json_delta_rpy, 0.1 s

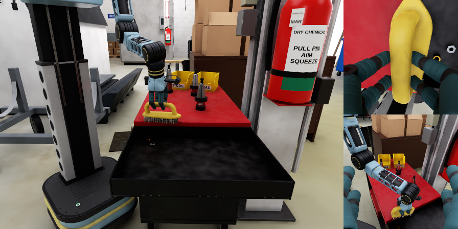R 446 -71 1200, -28 94 -18, 95 30 7, 112, tips 19 -66 131, 19 66 131, -19 66 131, -19 -66 131. L 404 189 756, -17 24 -95, 53 -79 -30, 18, tips 19 17 131, 19 -18 131, -19 -18 131, -19 18 131. Camera 1035 -347 1022, -68 65 -35, 69 72 0

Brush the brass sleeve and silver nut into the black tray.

{"left": {"position": {"x": -5.6, "y": 5.1, "z": 6.8}, "grip": 0.04}}
